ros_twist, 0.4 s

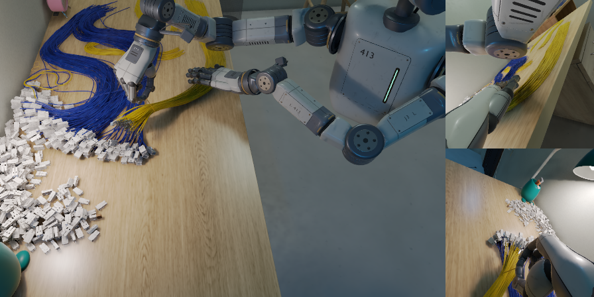R 501 -407 800, 0 0 -100, 100 4 0, 0, tips 18 38 106, 20 47 107, 6 45 63, -10 43 56, -22 42 51. L 274 -353 694, 3 -36 -93, -5 93 -37, 27, tips 56 -104 74, 27 -140 101, 4 -153 102, -18 -145 97, -40 -123 85. Camera 936 192 1418, -52 -42 -74, -63 78 0

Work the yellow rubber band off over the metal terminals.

right_twist: {linear: {x: 0.000, y: 0.000, z: 0.000}, angular: {x: 0.00, y: 0.00, z: 0.00}}
right_gripper: {position: 0.000}
right_thumb: {thumb_x: 0.000, thumb_y: 0.000, thumb_z: 0.000}
right_index: {index_x: 0.000, index_y: 0.000, index_z: 0.000}
right_middle: {middle_x: 0.000, middle_y: 0.000, middle_z: 0.000}
right_ring: {ring_x: 0.000, ring_y: 0.000, ring_z: 0.000}
right_little: {little_x: 0.000, little_y: 0.000, little_z: 0.000}
left_twist: {linear: {x: 0.000, y: 0.000, z: 0.000}, angular: {x: 0.00, y: 0.00, z: 0.00}}
left_gripper: {position: 0.028}
left_thumb: {thumb_x: 0.000, thumb_y: 0.000, thumb_z: 0.000}
left_index: {index_x: 0.000, index_y: 0.000, index_z: 0.000}
left_middle: {middle_x: 0.000, middle_y: 0.000, middle_z: 0.000}
left_ring: {ring_x: 0.000, ring_y: 0.000, ring_z: 0.000}
left_little: {little_x: 0.000, little_y: 0.000, little_z: 0.000}
